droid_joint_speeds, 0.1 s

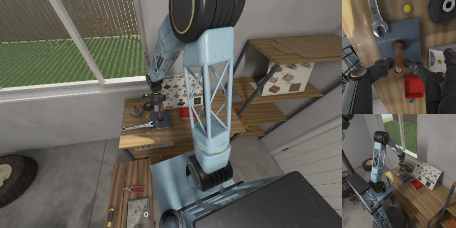R joints -1 22 9 124 -6 35 41, 576 84 169, 1 0 -100, 90 -44 1, 18, tips 0 -22 175, 30 102 173, 0 19 178, -30 102 173. Torso joints 531. Camera 10 179 855, 57 -20 -80, -33 -94 0

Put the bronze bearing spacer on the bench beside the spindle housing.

[0.03, -0.21, 0.03, -0.09, 0.07, 0.30, -0.06, 0.98, 0.000, 0.000, 0.000, 0.000, -0.019, 0.004, 0.000, 0.000, 0.000, 0.000, -0.019, 0.004, 0.000]
